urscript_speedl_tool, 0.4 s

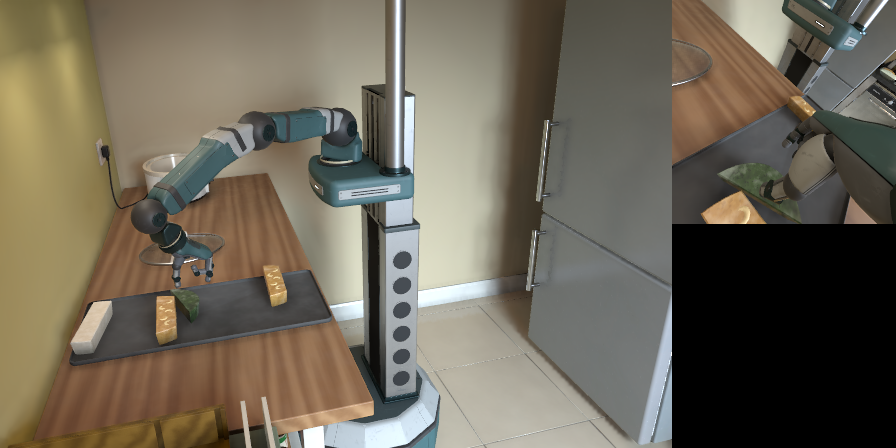R -378 628 1192, -22 97 13, 84 12 53, 40, tips 15 9 125, 15 84 126, 6 44 74. Base. Camera 711, -1 38 92, 100 4 0

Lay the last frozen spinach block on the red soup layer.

speedl(in_tool([-0.014, -0.005, -0.001, -0.02, -0.03, -0.06]), a=5)
rq_move(149)
set_thumb([0.000, 0.000, 0.000])
set_index([0.000, 0.000, 0.000])
set_middle([0.000, 0.000, 0.000])
set_base([0.000, 0.000, 0.000])
